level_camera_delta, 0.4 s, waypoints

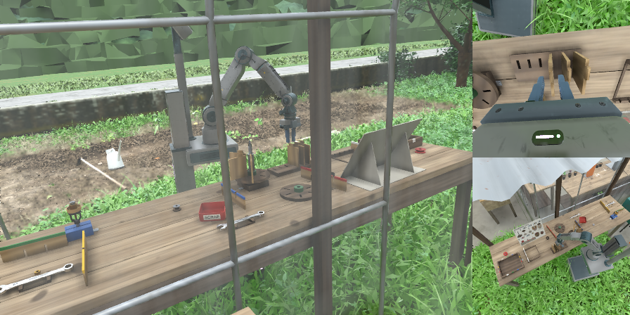R 263 497 1879, -1 100 -1, 88 1 48, 28. Base. Camera 1464, -3 29 96, 100 9 0

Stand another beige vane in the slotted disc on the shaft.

R499535501501500499500 B500500500
